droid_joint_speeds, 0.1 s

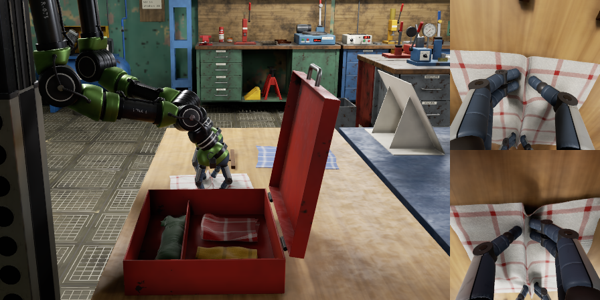R joints -19 -2 80 -13 -39 -159, 482 -97 17, 0 0 -100, -99 -11 0, 11, tips 0 -14 146, 12 15 147, -12 15 147. L joints -24 -3 81 -27 -44 -137, 464 91 17, 0 0 -100, 100 10 0, 14, tips 0 14 145, 12 -17 146, -12 -17 146. Torso joints 833. Base. Camera 519 -1531 545, 0 96 -27, 100 0 0

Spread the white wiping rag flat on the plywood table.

[0.00, -0.01, 0.01, 0.00, 0.00, 0.00, 0.99, 0.000, 0.019, 0.000, 0.000, -0.015, -0.001, 0.000, -0.014, -0.001, 0.00, -0.01, 0.01, 0.00, 0.00, 0.00, 0.95, 0.000, -0.012, 0.000, 0.000, 0.000, 0.000, 0.000, 0.011, 0.004, 0.000, 0.000, 0.000, 0.00]
